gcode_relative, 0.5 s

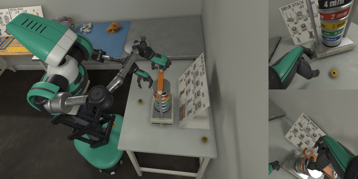R 585 130 326, -1 1 -100, 99 17 -1, 21, tips 17 21 106, 17 72 108, 6 43 69, -10 41 60, -22 40 55. L 454 182 96, 3 -35 -94, -98 -18 3, 48, tips 15 -15 124, 23 -78 126, 6 -79 125, -10 -40 67, -22 -39 60. Base. Camera 692 -655 1113, -23 60 -76, 97 18 -16

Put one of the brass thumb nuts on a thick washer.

T1 G91 G1 X-3.2 Y-105.5 Z-6.4 A10.7 B0.9 C2.6 S21.7
T1 M100 (middle) 0.0 0.9 2.7
T1 M100 (ring) 0.1 -0.7 4.0
T1 M100 (little) 0.1 -0.4 2.5
T2 G91 G1 X-30.8 Y-56.7 Z-35.8 A15.9 B1.9 C14.5 S48.1
T2 M100 (ring) 0.0 0.0 -1.1
